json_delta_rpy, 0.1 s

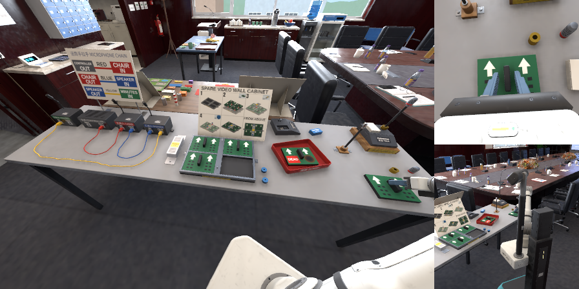R 711 -285 850, 49 24 -83, 45 -90 0, 34. Base. Camera -10 195 1428, 58 39 -71, 56 -83 0

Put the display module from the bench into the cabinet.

{"arm": {"position": {"x": -0.1, "y": -0.1, "z": -2.4}}}
